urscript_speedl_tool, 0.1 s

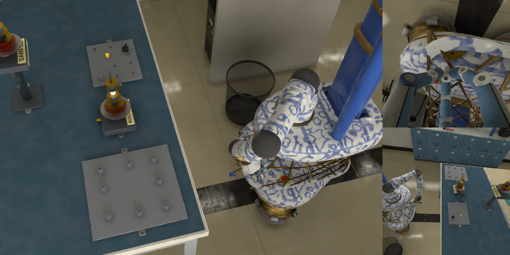R 357 1723 969, 49 87 4, 9 -9 99, 13, tips 0 -14 146, 13 7 146, -13 7 145. Base. Camera 2028, 3 82 58, 100 -3 0

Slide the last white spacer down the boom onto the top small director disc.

speedl(in_tool([0.000, 0.000, 0.000, 0.00, 0.00, 0.00]), a=5)
rq_move(255)
set_thumb([0.000, 0.000, 0.000])
set_index([0.000, 0.000, 0.000])
set_middle([0.000, 0.000, 0.000])
set_base([0.000, 0.000, 0.00])
